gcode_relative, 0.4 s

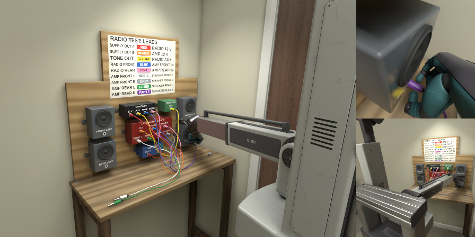R 888 -155 910, 37 21 -90, 31 -95 -9, 5, tips 16 29 105, 18 65 105, 7 33 75, -8 29 70, -18 30 61. Base. Camera -273 644 1419, 83 -50 -24, -51 -86 2

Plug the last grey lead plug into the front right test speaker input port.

G91 G1 X-4.5 Y-2.8 Z7.8 A0.0 B0.0 C-0.5 S5.3
M100 (thumb) 0.5 1.7 -1.7
M100 (middle) -0.9 1.7 6.0
M100 (ring) -0.1 0.9 3.9
M100 (little) 0.5 1.3 4.6
